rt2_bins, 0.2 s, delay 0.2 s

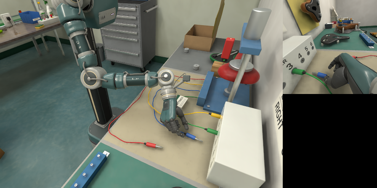R 651 -254 32, 66 -5 -75, -7 -100 0, 15, tips 15 26 124, 16 68 125, 6 44 74, -10 41 66, -21 39 59. Base. Camera 734 -684 554, -42 66 -62, 86 51 -4

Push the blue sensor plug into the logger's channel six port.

0 130 128 124 128 128 128 216 128 128 128 128 128 128 128 128 128 128 128 128 128 128 128 128 128 128
